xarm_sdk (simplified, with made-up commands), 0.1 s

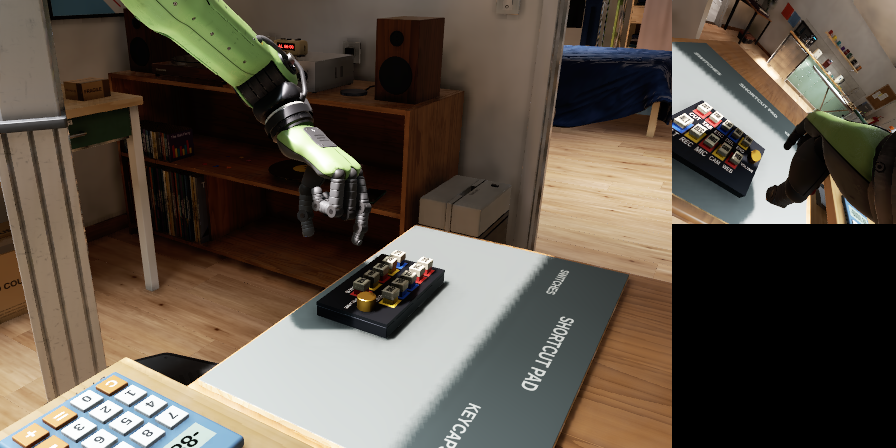R 226 -511 141, -11 -17 -98, 49 -86 10, 41, tips 15 9 124, 15 86 126, 6 43 74, -10 40 66. Base. Camera -91 -1170 445, 41 83 -37, 90 -44 0
arm.set_servo_cartesian([225.8, -510.8, 140.8, 174.4, 10.1, 28.8])
arm.set_gripper_position(359)
arm.move_thumb(15.0, 9.0, 124.5)
arm.move_index(15.1, 85.7, 125.6)
arm.move_middle(6.1, 43.5, 73.9)
arm.move_ring(-10.3, 40.4, 65.9)
base.move(0.0, 0.0, 0.0)

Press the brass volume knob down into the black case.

arm.set_servo_cartesian([205.2, -493.9, 166.7, 173.3, 11.8, 28.1])
arm.set_gripper_position(358)
arm.move_thumb(14.9, 9.2, 124.5)
arm.move_index(15.3, 85.0, 125.6)
arm.move_middle(6.6, 42.7, 73.3)
arm.move_ring(-10.3, 40.4, 66.0)
